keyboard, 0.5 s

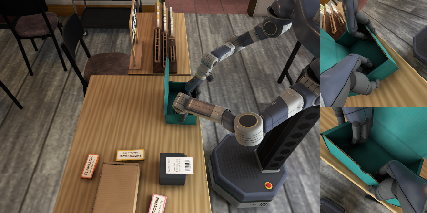R 195 1022 922, 26 95 -17, -96 23 -15, 0, tips 17 40 124, 21 54 126, 5 52 124, -12 48 122, -28 50 109. L 117 1006 769, -2 99 -15, -11 -15 -98, 19, tips 16 -39 123, 21 -73 124, 4 -73 125, -12 -71 121, -27 -82 109. Base. Camera 1843, 0 76 65, 100 0 0

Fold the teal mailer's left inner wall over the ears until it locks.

L> a2 r3 s7 i11 l1 x19 thumb 1 -3 -3 index 0 6 -2 middle 1 3 -1 ring 0 2 -1 little 0 1 0
